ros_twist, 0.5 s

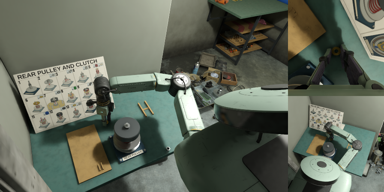R 674 216 870, 0 0 -100, 81 -58 0, 26. Base. Camera 51 379 1699, 60 -37 -71, -46 -88 7

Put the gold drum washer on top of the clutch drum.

twist: {linear: {x: -0.075, y: -0.024, z: 0.160}, angular: {x: 0.00, y: 0.00, z: 0.00}}
gripper: {position: 0.023}
cmd_vel: {linear: {x: 0.000, y: 0.000}, angular: {z: 0.000}}
